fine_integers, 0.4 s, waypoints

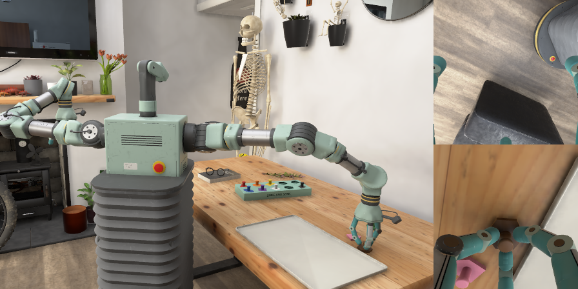R -83 -801 27, 0 0 -100, -37 93 0, 21, tips 0 -17 147, 16 9 147, -17 10 146. L 276 458 287, 0 0 -100, 0 -100 0, 142, tips 0 82 147, 71 -41 147, -71 -41 147. Base. Camera -1244 -362 609, 98 8 -21, 8 -100 2
-8305,-80094,2667,5991,-30797,-35,2120,0,-1727,14684,1593,927,14700,-1743,1002,14639,27602,45766,28747,-31399,0,29,14210,0,8198,14658,7108,-4104,14653,-7107,-4103,14655,0,0,0

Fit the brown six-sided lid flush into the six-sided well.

-8106,-80077,3867,5994,-30796,-36,0,0,-1028,14656,971,499,14664,-1119,635,14654,27684,45716,28731,-31406,-1,15,14210,0,8202,14656,7110,-4105,14653,-7109,-4104,14653,-27,-9,2
